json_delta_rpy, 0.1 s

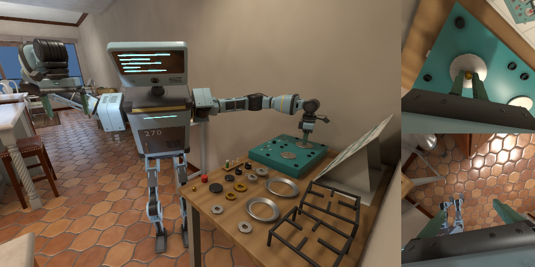R 375 -325 1196, 0 0 -100, 0 -100 0, 110. L 310 793 924, 0 0 -100, 77 -64 0, 20. Base. Camera 1112 23 1343, -92 19 -35, 21 98 -2

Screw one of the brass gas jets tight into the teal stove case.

{"left": {"grip": 0.24}}
